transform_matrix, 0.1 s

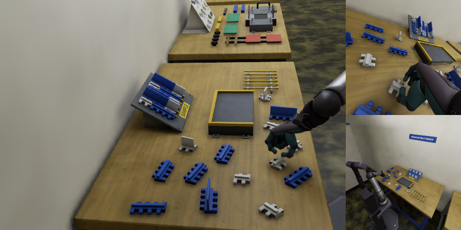R 448 344 35, 12 17 -98, 80 -60 0, 7, tips 17 31 106, 18 63 108, 6 43 74, -10 40 67, -22 39 60. Base. Camera 528 1477 766, 20 -87 -45, -98 -18 -8
matrix: 0.585 0.802 0.121 0.448 0.785 -0.597 0.167 0.344 0.206 -0.002 -0.979 0.035; gripper: 0.007; thumb: 0.017 0.031 0.106; index: 0.018 0.063 0.108; middle: 0.006 0.043 0.074; ring: -0.010 0.040 0.067; little: -0.022 0.039 0.060
base: 0.000 0.000 0.000

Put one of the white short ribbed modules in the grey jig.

matrix: 0.578 0.807 0.119 0.451 0.790 -0.590 0.167 0.345 0.205 -0.002 -0.979 0.023; thumb: 0.017 0.031 0.107; index: 0.017 0.063 0.108; middle: 0.007 0.043 0.074; little: -0.021 0.039 0.059
